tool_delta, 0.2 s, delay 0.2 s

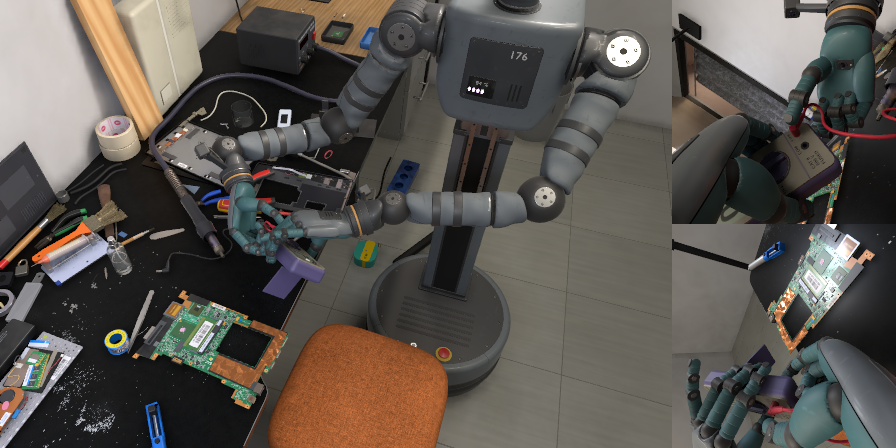R -114 780 679, 81 -3 -59, -44 63 -64, 30, tips 15 16 124, 15 78 125, 7 43 74, -10 41 66, -22 39 60. L -90 790 636, -60 70 -39, 78 63 -6, 57, tips 20 -8 126, 23 -87 128, 3 -72 130, -12 -74 122, -38 -123 85. Camera 907, 1 74 67, 100 -1 0

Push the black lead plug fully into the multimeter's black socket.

R502500461496499500499t500499500i500500500m500500500r500500500l500500500 L500500500500500500485t500475498i499511501m501508498r500503500l500500500
